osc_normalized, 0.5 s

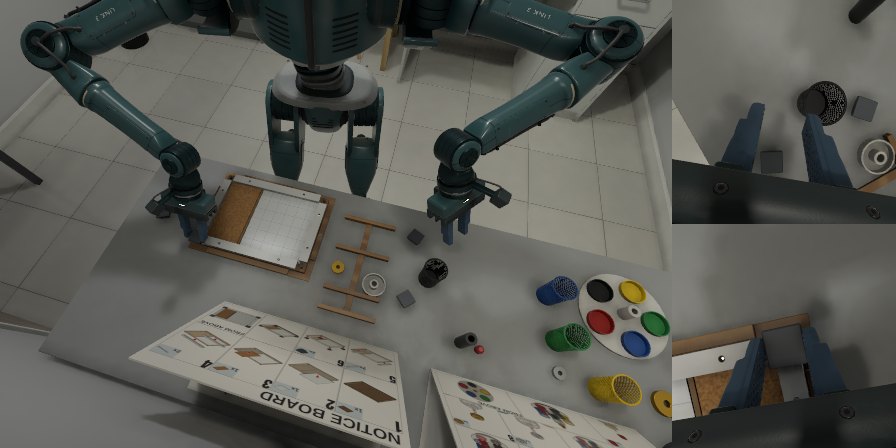R 423 -278 44, 41 -8 -91, -19 -98 0, 33. L 414 335 152, 32 27 -91, 64 -77 0, 34. Base. Camera 732 98 775, -45 -3 -89, -9 100 1

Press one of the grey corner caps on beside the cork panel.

[0.005, 0.000, 0.027, 0.000, 0.000, 0.000, 0.99, 0.000, 0.000, 0.000, 0.000, 0.000, 0.000, 0.38, 0.000, 0.000, 0.000]
